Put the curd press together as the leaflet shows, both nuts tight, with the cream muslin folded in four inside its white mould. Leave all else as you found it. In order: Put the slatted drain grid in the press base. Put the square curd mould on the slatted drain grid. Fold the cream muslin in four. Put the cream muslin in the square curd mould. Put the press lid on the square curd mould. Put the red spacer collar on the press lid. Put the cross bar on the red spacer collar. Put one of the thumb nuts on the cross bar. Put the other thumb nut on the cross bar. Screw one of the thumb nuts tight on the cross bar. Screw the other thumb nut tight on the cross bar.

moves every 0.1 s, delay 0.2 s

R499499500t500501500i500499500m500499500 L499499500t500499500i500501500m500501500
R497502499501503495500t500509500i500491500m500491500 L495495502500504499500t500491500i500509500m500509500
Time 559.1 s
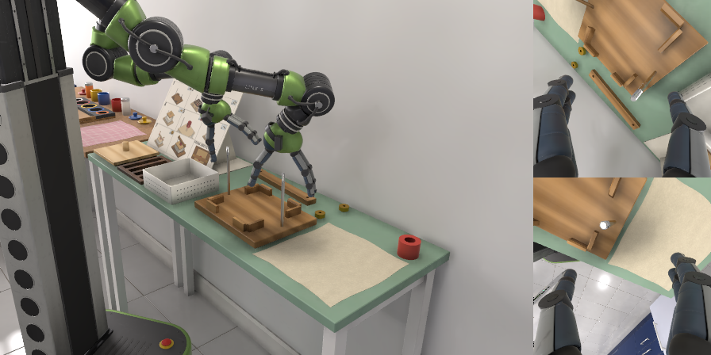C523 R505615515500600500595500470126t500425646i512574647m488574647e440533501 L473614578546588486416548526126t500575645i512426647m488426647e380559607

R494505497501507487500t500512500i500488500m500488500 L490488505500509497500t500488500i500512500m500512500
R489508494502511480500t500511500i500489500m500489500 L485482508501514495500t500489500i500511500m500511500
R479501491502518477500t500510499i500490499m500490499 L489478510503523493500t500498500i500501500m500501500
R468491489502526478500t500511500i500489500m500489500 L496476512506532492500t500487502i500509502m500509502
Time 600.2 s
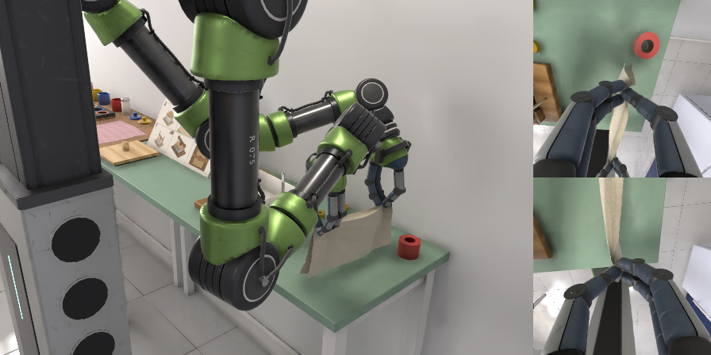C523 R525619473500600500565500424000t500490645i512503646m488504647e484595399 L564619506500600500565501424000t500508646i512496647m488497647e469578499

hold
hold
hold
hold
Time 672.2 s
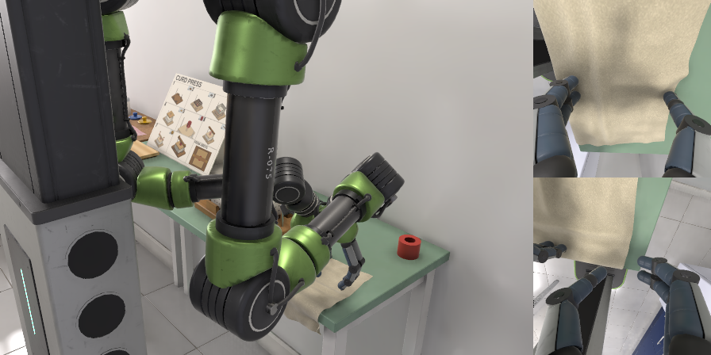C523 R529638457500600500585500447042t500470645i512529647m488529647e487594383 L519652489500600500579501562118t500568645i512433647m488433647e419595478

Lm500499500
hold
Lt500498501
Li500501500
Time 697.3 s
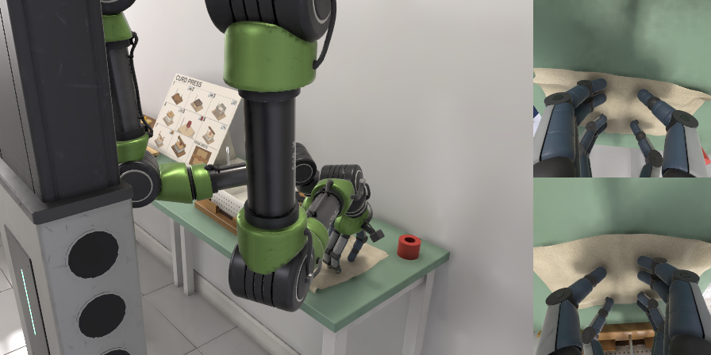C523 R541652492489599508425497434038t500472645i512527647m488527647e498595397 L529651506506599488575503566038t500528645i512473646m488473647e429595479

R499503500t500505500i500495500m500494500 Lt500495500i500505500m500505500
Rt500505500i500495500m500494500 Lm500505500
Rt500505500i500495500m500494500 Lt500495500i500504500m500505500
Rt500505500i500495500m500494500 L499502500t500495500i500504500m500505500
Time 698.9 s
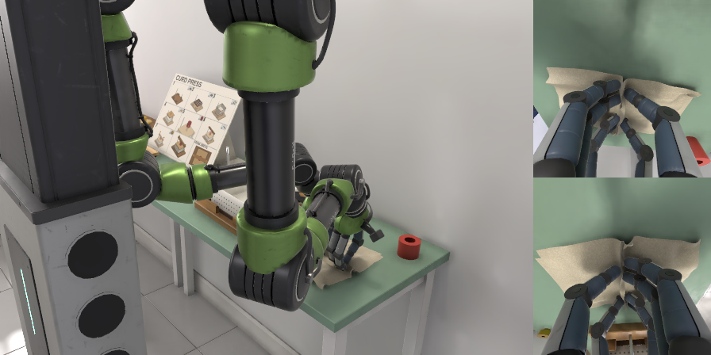C523 R541651492490599508425497434001t500490646i512510647m488506648e498595397 L529651506506599488575503566001t500510646i512491647m488494647e429595479

Ri500499500m500497499 Lt500493497i500504498m500506497
Rt500508497i500496498m500493497 L499502500t500488495i500508497m500509496
R500503499t500513494i500492496m500489495 Lt500483492i500510495m500512494
Rt500517493i500490496m500487494 L499502500t500484493
hold
Rt500516493
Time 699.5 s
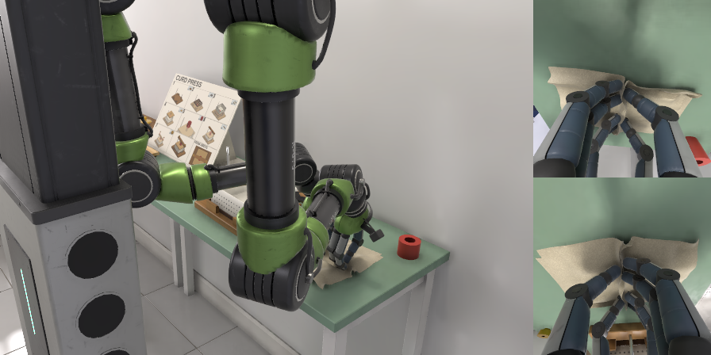C523 R541651492490599508425498434000t500490646i512509646m488505648e498595397 L529651505506599488575503566000t500509646i512493646m488494647e429595479

R499503498 L499503500
hold
L499502500
hold
hold
hold
L499503500
hold
L499502500
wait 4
R498496500500500501500 L500495499500500499500
R497489501501500501500 L501488498499500499500
R497478501 L501478497
R498471501501500501500 L500471498499500499500
R498469500t500512495i500493497m500490495 L500469498
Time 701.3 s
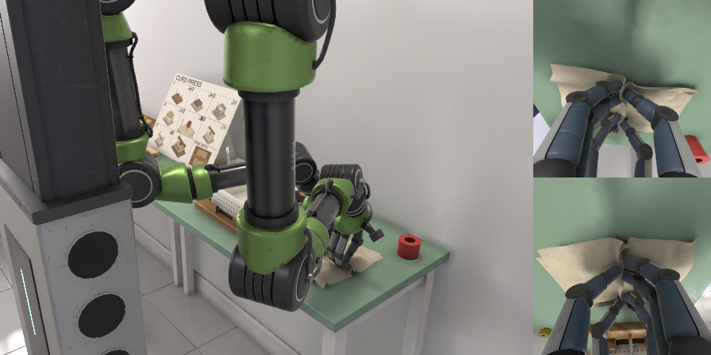C523 R541649492489599509425497434000t500491646i512509646m488505648e498595397 L529649505507599488575503566000t500508645i512493646m488495647e429595479

R499473500t500508497i500496499m500492497 L499473499
R499481500 L499481499
R500490500
hold
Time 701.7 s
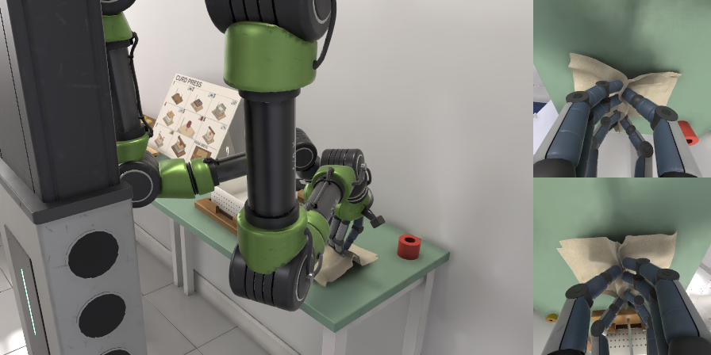C523 R540640493488599509425497434000t500490646i512509647m488505648e498595398 L529640505507599487575503566000t500507645i512493646m488495647e429595479

hold
Rt500509496
hold
R499493499 L500494500
R499482499 L500483500
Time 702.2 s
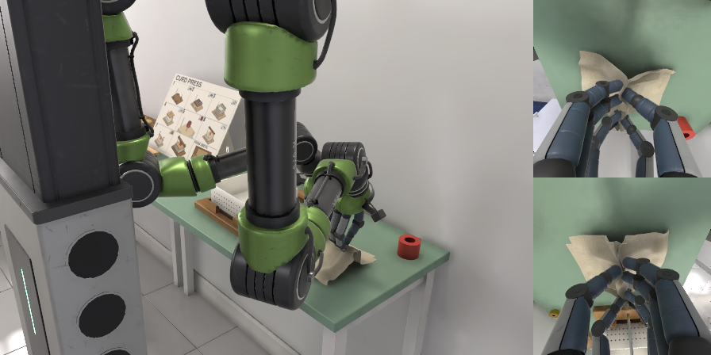C523 R540639493488599509425497434000t500491646i512509647m488505648e498595398 L529639505507599487575503566000t500507645i512493646m488495647e429595479

R501468500m500492496 L501468500
R502455500 L502454500
R508447502501501500500 L508447502
R515445503 L516445505500501500500
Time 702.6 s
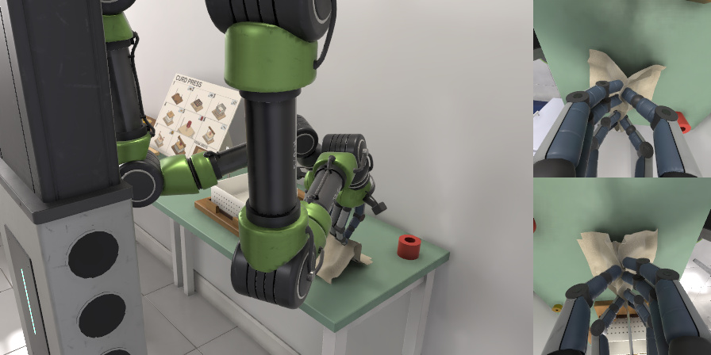C523 R541629493488599509425497434000t500491646i512509647m488505648e499595399 L530629505507599487575503566000t500507645i512493646m488495647e431595479

R525449506501502500500i500495498 L525449508500502500500
R534455509500502500500 L535455511500502499500
R542463512500503499500 L543464513500502499500
R547471513 L549471515500503499500
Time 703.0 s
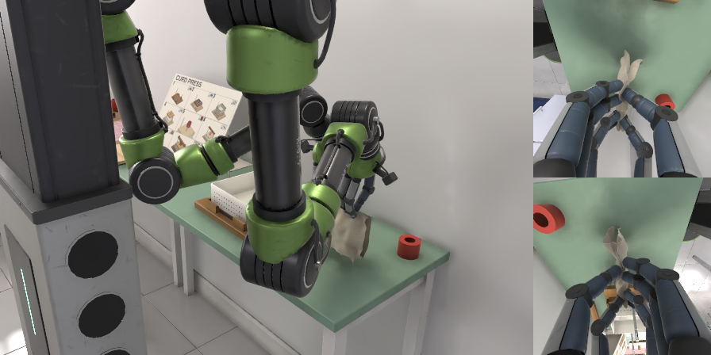C523 R547615495488599511424498436000t500491646i512509647m488505648e503594407 L536615507508599487576502564000t500507645i512493646m488495647e442594483

R550476514501503499500 L553477515501503499500
R553479514501503499500 L554479516501503499500
R549481513501503499500 L550482514501503498500
R543484511501502499500 L543484513
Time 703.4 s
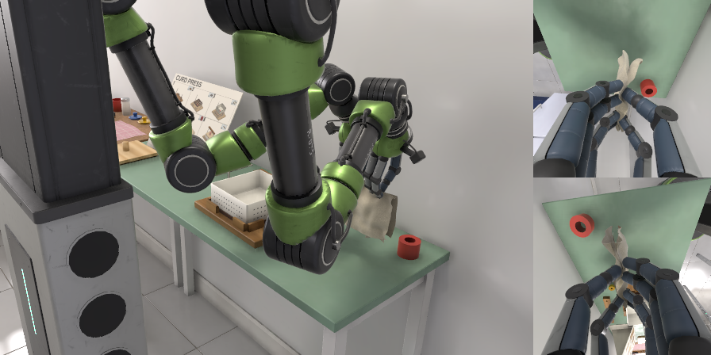C523 R563607499489599511422499438000t500491646i512509647m488505648e512591418 L553607512508599487578502562000t500507645i512493646m488495647e459588487

R530488508501502499500 L531488509
R517492505 L517492505
L507496502
hold
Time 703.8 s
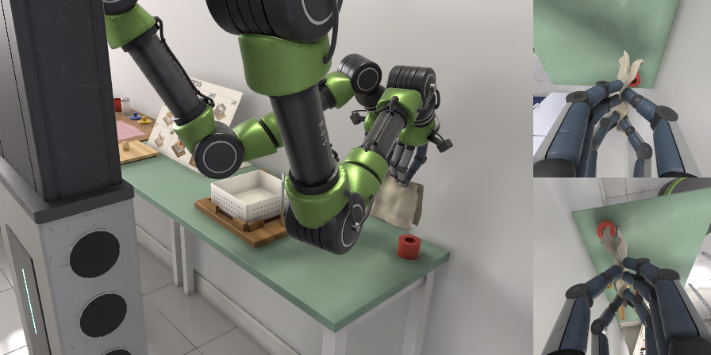C523 R575603503490599512420499440000t500491646i512509647m488505648e519587424 L565603516509599487580501561000t500507645i512493646m488495647e470583491

hold
hold
hold
hold
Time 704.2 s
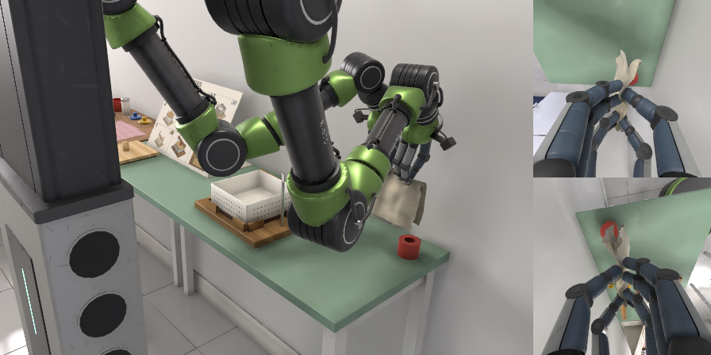C523 R575602503490599513420500440000t500491646i512509647m488505648e520587424 L565603516509599487580500561000t500507645i512493646m488495647e470583491

hold
R499499499
hold
hold
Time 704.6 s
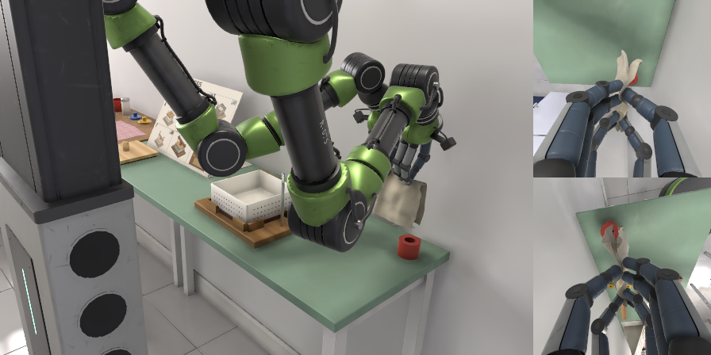C523 R575602503490599513420500440000t500491646i512509647m488505648e520587424 L565603516509599487579500561000t500507645i512493646m488495647e470583491

hold
hold
B500503500
B500511500
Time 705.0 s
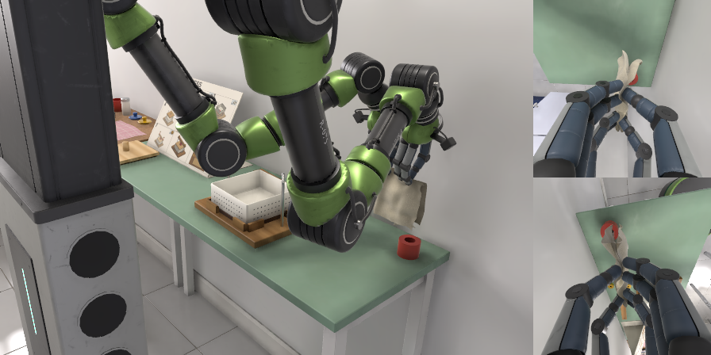C523 R575602503490599513420500440000t500491646i512509647m488505648e520587424 L565603516509599487579500561000t500507645i512493646m488495647e470583491

B501522500
B502533501
B502544501
B502553501
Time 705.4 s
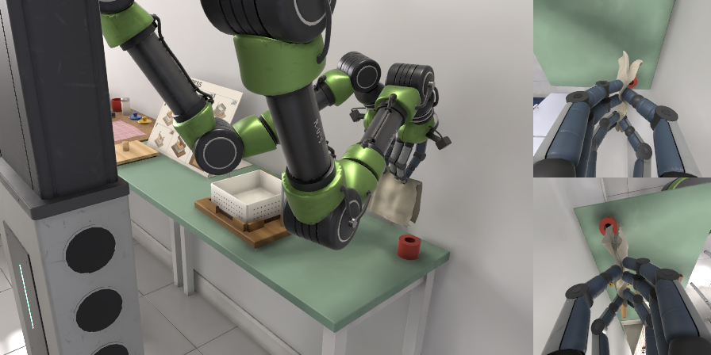C523 R571602508490599513420500440000t500491646i512509647m488505648e515587431 L561603521509599488579500561000t500507645i512493646m488495647e465583497

B502559501
B503564501
B503568501
B503570501
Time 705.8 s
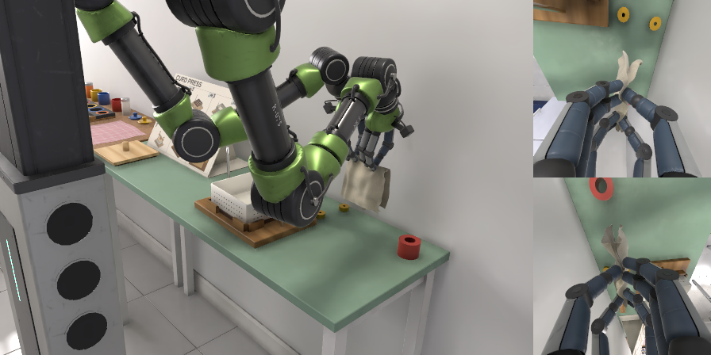C523 R553602531490599513420500439000t500491646i512509647m488505648e500587449 L544603544509599488579500561000t500507645i512493646m488495647e451583516

B503569502
B503567502
B503563501
B502557501
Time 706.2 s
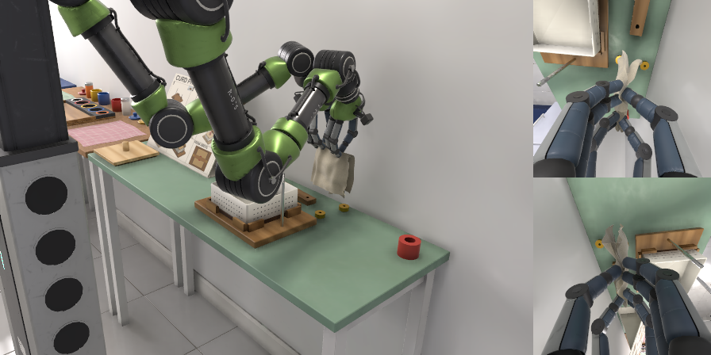C523 R538602551490599512421500439000t500491646i512509647m488505648e483587472 L528603565509599487579500561000t500507645i512493646m488495647e433583538

B502549501
B501539501
B501529501
B501518500
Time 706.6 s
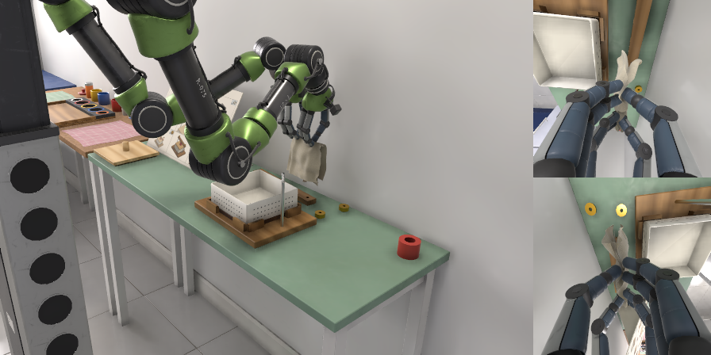C523 R524602569491599512421500439000t500491646i512509647m488505648e470587489 L514603582510599487579500562000t500507645i512493646m488495647e420583555

hold
hold
hold
hold
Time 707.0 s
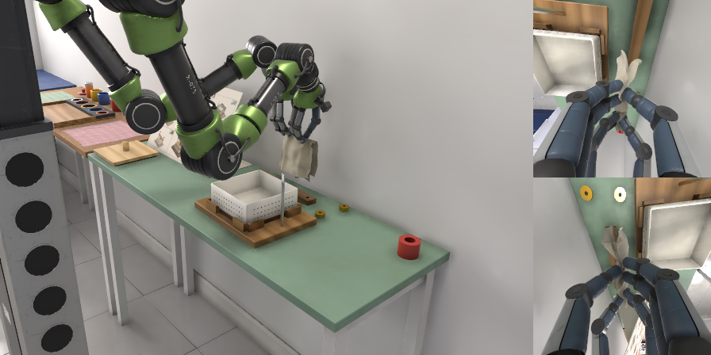C523 R522603572490599512421500439000t500491646i512509647m488505648e467587492 L512603585509599488579500562000t500507645i512493646m488495647e417583558

hold
hold
hold
hold
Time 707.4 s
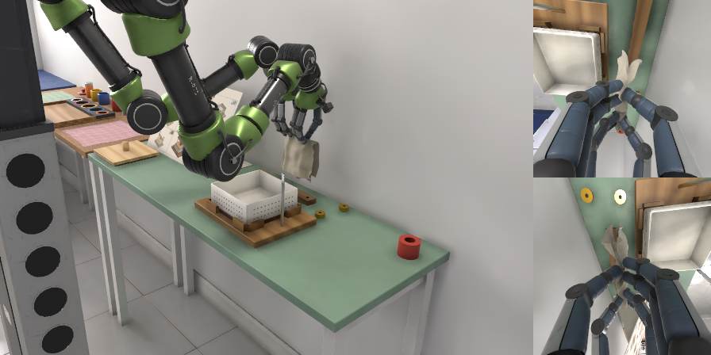C523 R522602571490599512421500439000t500491646i512509647m488505648e467587492 L512603585509599488579500562000t500507645i512493646m488495647e417583558

hold
hold
hold
hold
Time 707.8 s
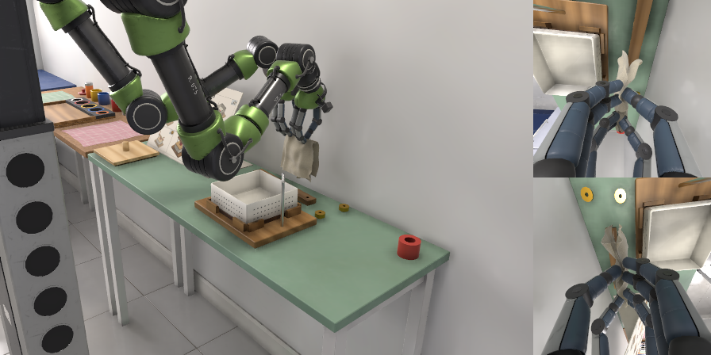C523 R522602572490599512421500439000t500491646i512509647m488505648e467587492 L512603585509599488579500562000t500507645i512493646m488495647e417583558

hold
R500512498 L500512498
R499526496 L499525495
R492539489 L492538488
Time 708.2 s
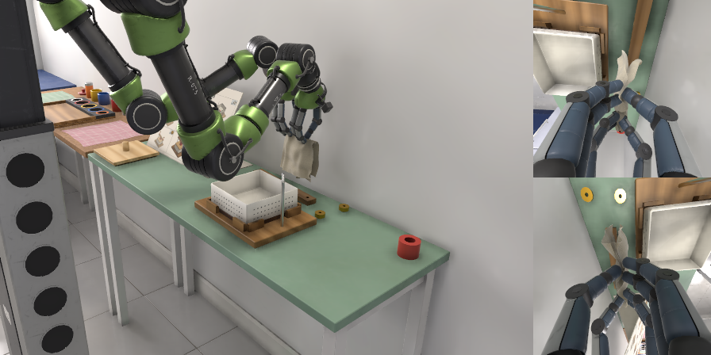C523 R522604571490599512421500439000t500491646i512509647m488505648e467587492 L512604585509599488579500562000t500507645i512493646m488495647e417583558

R482543481 L482542480
R469536472 L468536471
R458527466 L458527465
R452519462 L452519462
